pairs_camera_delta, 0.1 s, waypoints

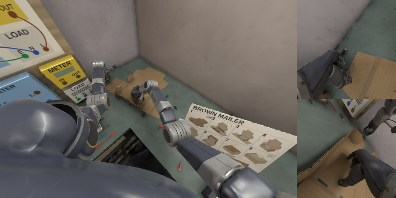R -84 -12 794, 6 45 89, -91 -34 23, 53, tips 13 1 125, 14 94 126, 6 44 73, -10 40 65, -21 40 58. L -351 -157 892, 6 68 73, 42 65 -63, 10, tips 18 -29 106, 18 -65 108, 7 -43 74, -10 -40 66, -21 -39 59. Base. Head 20 55. Camera 664, 0 -57 -82

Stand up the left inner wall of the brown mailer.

R: position x=+3 y=+12 z=+10 rotation rx=-0.6 ry=-0.2 rz=-0.1 grip=+1 thumb thumb_x=+2 thumb_y=-1 thumb_z=+0 index index_x=+0 index_y=+1 index_z=+0 middle middle_x=+0 middle_y=+0 middle_z=+0 ring ring_x=+0 ring_y=+0 ring_z=+0 little little_x=+0 little_y=+0 little_z=-1 | L: position x=+6 y=+13 z=+17 rotation rx=+0.1 ry=+0.0 rz=+0.1 grip=+1 thumb thumb_x=+0 thumb_y=+0 thumb_z=+0 index index_x=+0 index_y=-1 index_z=+0 middle middle_x=+0 middle_y=+0 middle_z=+0 ring ring_x=+0 ring_y=+0 ring_z=+0 little little_x=+0 little_y=+0 little_z=+0 | base forward=+0 left=+0 turn_left=+0.0 | head pan=-0.4 tilt=+0.0
